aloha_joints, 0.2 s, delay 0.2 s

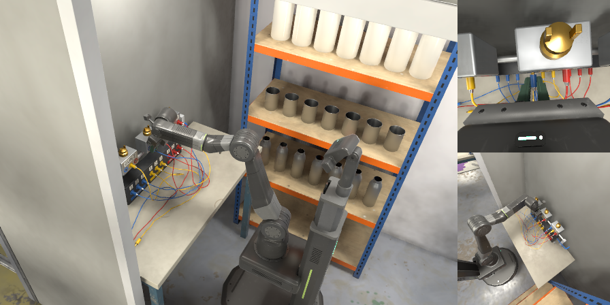R joints -10 30 55 -4 73 11, 685 33 1023, 38 0 -92, 0 -100 0, 12. Torso joints 265. Base. Camera -249 1150 2256, 33 -68 -66, -88 -47 4
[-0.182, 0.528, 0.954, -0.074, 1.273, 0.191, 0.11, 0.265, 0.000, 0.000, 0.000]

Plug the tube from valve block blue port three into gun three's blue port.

[-0.178, 0.561, 0.917, -0.077, 1.248, 0.188, 0.00, 0.265, 0.000, 0.000, 0.000]
